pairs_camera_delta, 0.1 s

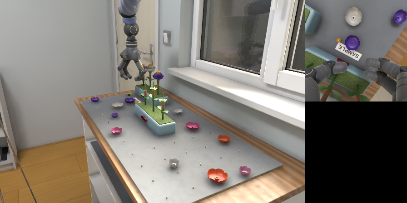R -110 -118 1301, -1 94 35, -80 -22 56, 37, tips 0 -31 158, 15 29 160, -15 29 160. Base. Camera 469, 0 -94 -35

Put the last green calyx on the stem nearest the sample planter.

position x=-12 y=+10 z=+37 rotation rx=+0.3 ry=+8.8 rz=+2.8 grip=-1 thumb thumb_x=+0 thumb_y=-1 thumb_z=+0 index index_x=+0 index_y=+0 index_z=+0 middle middle_x=+0 middle_y=+0 middle_z=+0 | base forward=+0 left=+0 turn_left=+0.0
